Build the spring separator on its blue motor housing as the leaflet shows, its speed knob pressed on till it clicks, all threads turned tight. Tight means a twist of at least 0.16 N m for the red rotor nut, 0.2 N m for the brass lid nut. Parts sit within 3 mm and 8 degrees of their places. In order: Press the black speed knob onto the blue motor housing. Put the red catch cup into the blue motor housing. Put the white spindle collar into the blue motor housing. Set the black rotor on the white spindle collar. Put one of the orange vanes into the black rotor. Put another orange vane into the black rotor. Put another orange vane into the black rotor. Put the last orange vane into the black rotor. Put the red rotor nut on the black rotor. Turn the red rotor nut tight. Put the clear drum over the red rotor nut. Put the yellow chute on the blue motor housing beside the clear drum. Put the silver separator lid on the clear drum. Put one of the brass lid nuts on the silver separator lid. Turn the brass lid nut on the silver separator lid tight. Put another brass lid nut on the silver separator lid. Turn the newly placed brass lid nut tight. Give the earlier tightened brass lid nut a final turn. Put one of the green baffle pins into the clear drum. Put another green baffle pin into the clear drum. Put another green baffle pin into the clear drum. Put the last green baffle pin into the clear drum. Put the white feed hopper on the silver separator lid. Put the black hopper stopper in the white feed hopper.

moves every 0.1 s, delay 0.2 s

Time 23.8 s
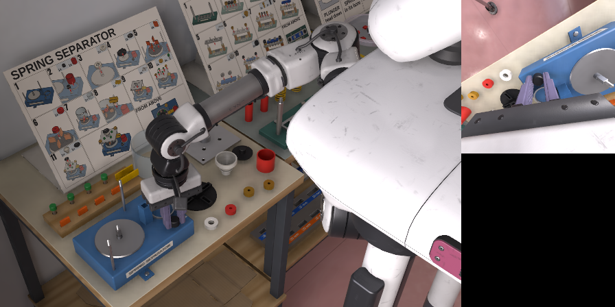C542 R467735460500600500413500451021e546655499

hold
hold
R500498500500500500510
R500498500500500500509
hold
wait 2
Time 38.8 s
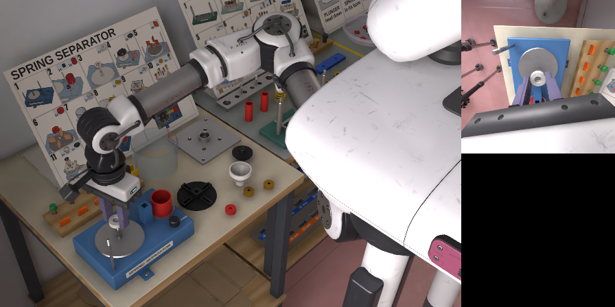C542 R440725451500600500414500552029e518647494

R500516500
R500517500
R500516500
R500514500
R500509500
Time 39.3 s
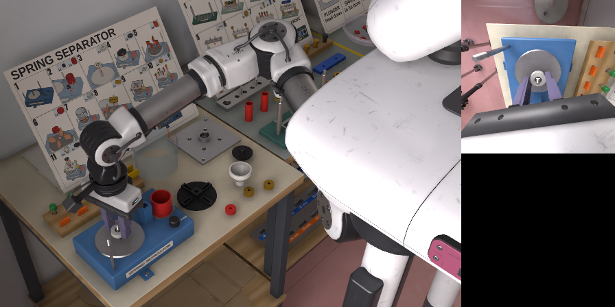C542 R440733452500600500414500552029e516651494

hold
hold
R500501501500500500510
R500501500500500500509
hold
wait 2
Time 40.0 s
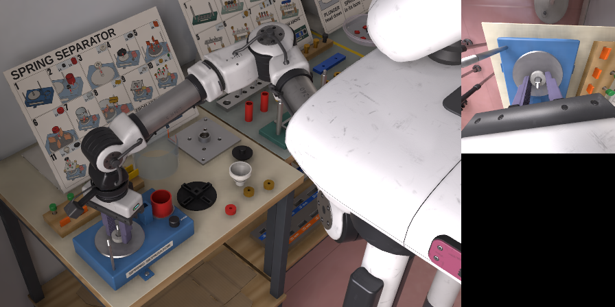C542 R440735451500600500414500552035e516652494

hold
R501495501
R501487501500501500500
R505477505500502500497
R512471513500502500500
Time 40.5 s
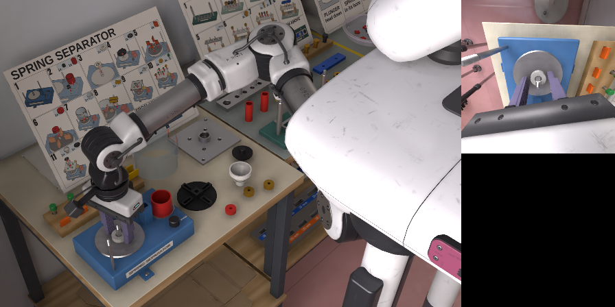C542 R440733452500600500415500552038e517651494

R521472524500503500500
R528479531499504500500
R532488536500504500500
R534496538500504499500
R534502539500504499500
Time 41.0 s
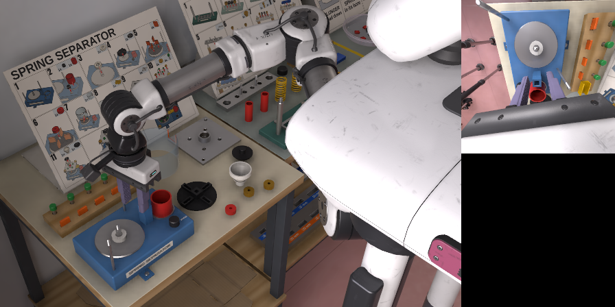C542 R452721464499600500418499557035e535644496

R534508538500504499500
R534514537500504500500
R532519536500504500500
R528524531500504500500
R523529525501503500500
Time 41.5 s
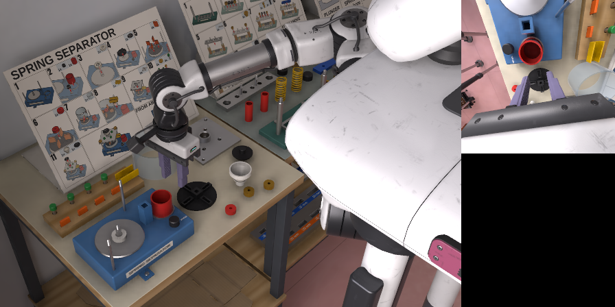C542 R470726484500600500423500563035e558646496

R515529517501503500500
R507523509500502499500
R503514503
hold
R500501500
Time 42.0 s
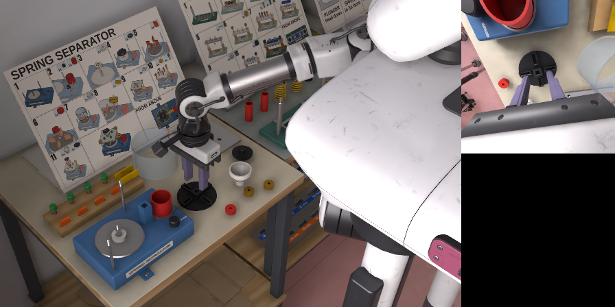C542 R477738492500600500425500566035e564652496

hold
hold
R500507499500501500500
R500513499
R500514499500501501500e500511501
R500512500e501510501
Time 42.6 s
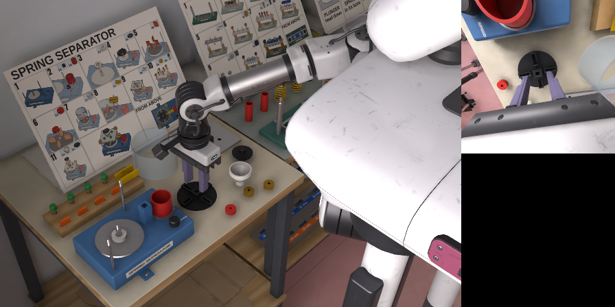C542 R478741492500600500426500567035e563654497

R501507500500500500500e500507501
R500502500e499500500
Re499500500
R500500500500500500465
hold
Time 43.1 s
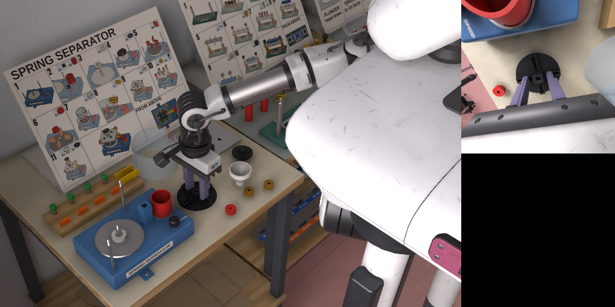C542 R478745492500600500426500567035e563657497

hold
hold
hold
hold
R500498500
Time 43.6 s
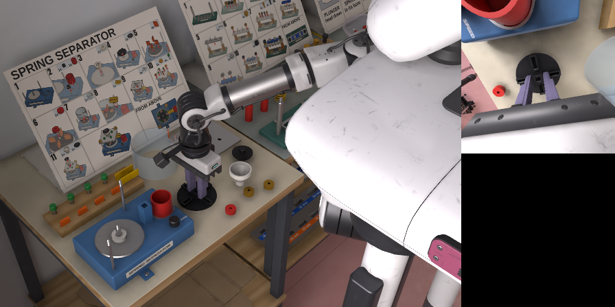C542 R478745492500600500426500567019e563657497

R499490499
R499479498
R496466496500501500500
R492457492
R487453485500501500500
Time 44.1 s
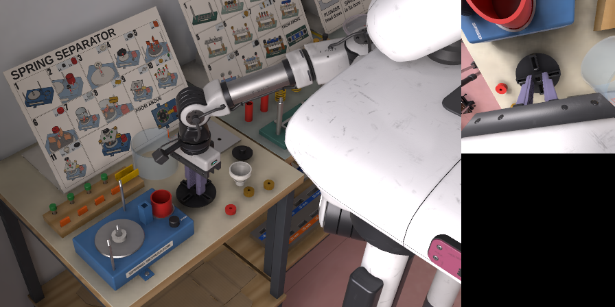C542 R477739491500600500426500568019e564652496

R483454480500501500500
R478459475
R474463471499501500500
R470469468
R468474466500501500500
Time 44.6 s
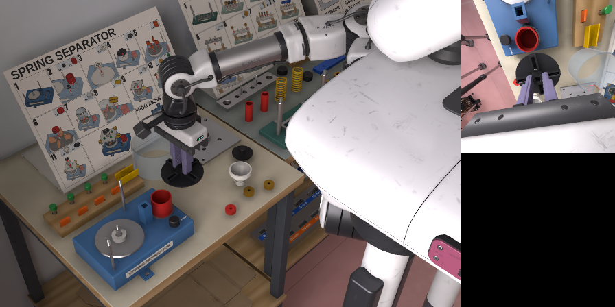C542 R468715481499600500428499569019e555640495

R466482463500502500500e458499500
R465490461e454512502
R465503462500501500500
R468515464500501500500
R475527472
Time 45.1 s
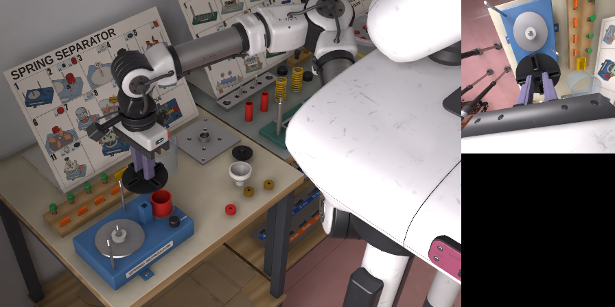C542 R452705464500600500429500571019e537639495

R482534481500501501500
R491531490
R497521496
R500510499
R500503500
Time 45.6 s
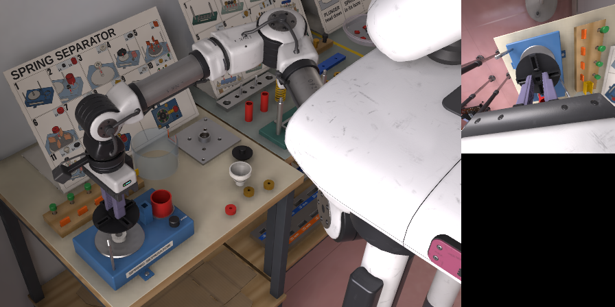C542 R440720451500600500431500572019e519646494

hold
hold
R500503501
R500506501
R500508501
R500509500499501500500
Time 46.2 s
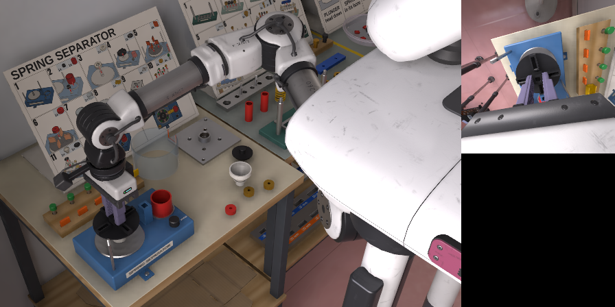C542 R440722452500600500430499572019e518647494

R500512500
R500515500500500500500
R500514500
R500512500
R500507500
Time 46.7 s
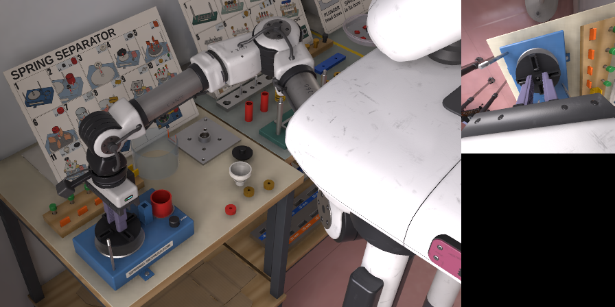C542 R440728452500600500431500572019e518651494

hold
R500501500
hold
R500501500500500500510
R500501500500500500509
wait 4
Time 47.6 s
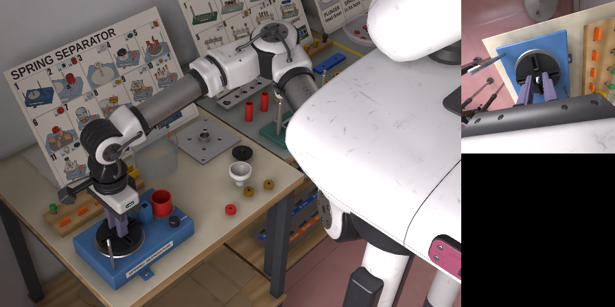C542 R440731452500600500431500572021e517651494

R500499500
R500491500
R499482501500500500493
R494478506
R489479512
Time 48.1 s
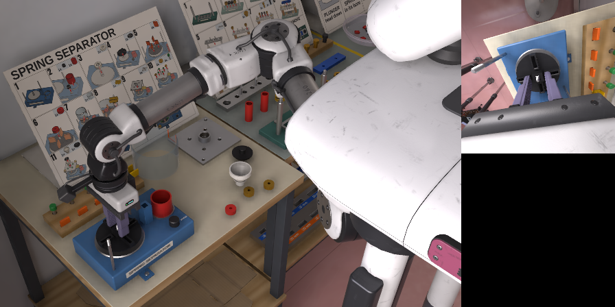C542 R440727452500600500431500572021e518650494

R479488520
R471499527
R467511532
R467519533
R470524530500500500500
